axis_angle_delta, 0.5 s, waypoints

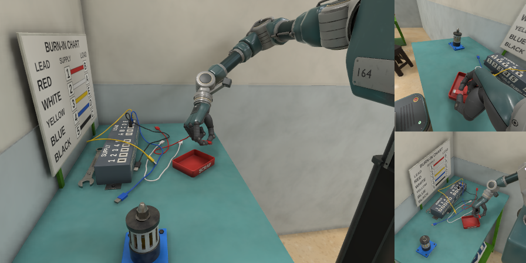R 361 -258 879, -30 36 -88, 76 65 1, 1, tips 17 35 107, 19 57 109, 7 45 63, -10 43 56, -22 42 51. Base. Camera 516 367 1194, -17 -91 -39, -98 17 4

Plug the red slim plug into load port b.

position: 3.5 -2.1 7.0; rotation: -0.73 -0.60 -0.32 16.7; gripper: 0.1; thumb: 0.2 1.1 -0.5; index: 0.2 -1.1 -0.6; middle: 0.0 0.0 0.0; ring: 0.0 0.0 0.0; little: 0.1 0.0 0.0
base: 0.0 0.0 0.1
